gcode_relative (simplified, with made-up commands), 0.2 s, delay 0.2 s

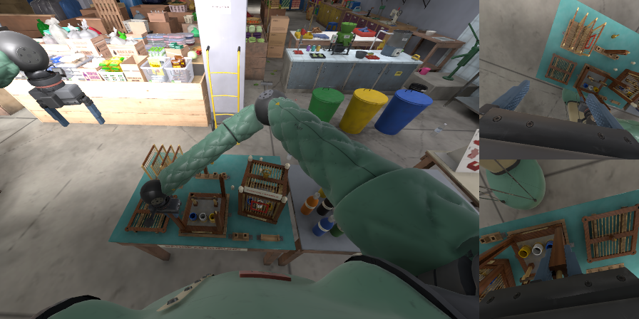R 459 261 969, 1 0 -100, 16 99 0, 22. L 675 491 1339, 0 0 -100, 0 -100 0, 110. Base. Head -7 49. Camera 142 0 1680, 65 -8 -76, -12 -99 1

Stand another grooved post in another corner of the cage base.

T1 G91 G1 X-0.1 Y0.1 Z-4.0 A0.0 B0.0 C0.0 S0.0
